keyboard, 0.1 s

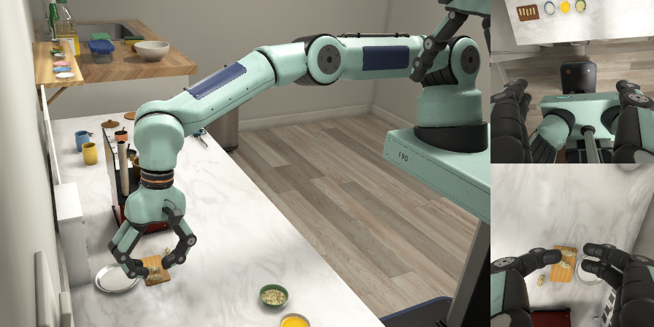R -158 578 665, -6 98 -18, -84 -15 -53, 32, tips 0 -28 158, 15 26 160, -15 26 160. L 354 198 687, 0 100 0, -41 0 91, 152, tips 0 92 177, 15 -91 178, -15 -91 178. Camera 613, 2 45 89, 100 -4 0

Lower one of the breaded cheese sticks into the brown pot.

R> f1 x1
